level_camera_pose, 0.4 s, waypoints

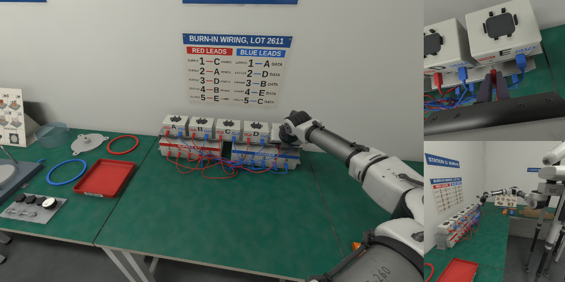R 283 512 610, 7 84 53, 99 1 -15, 11. Base. Head 7 39. Camera 657, 0 63 78, 100 0 0
R571628402507584553599501485011 B500500500 E500500

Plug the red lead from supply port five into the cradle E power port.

R571628407507585553599500486000
